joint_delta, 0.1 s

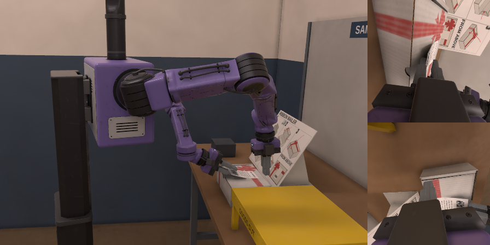R joints 107 24 48 87 87 64 -38, 562 -144 142, 10 -2 -99, -96 25 -11, 0. L joints 73 21 58 106 -35 86 1, 506 2 96, 88 -21 -43, 41 -10 91, 15. Torso joints 826. Base. Camera -151 -1120 603, 36 90 -24, 93 -36 2

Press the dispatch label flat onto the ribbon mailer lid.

R474451515451507507504501 L508508494527492521493497 B500500500
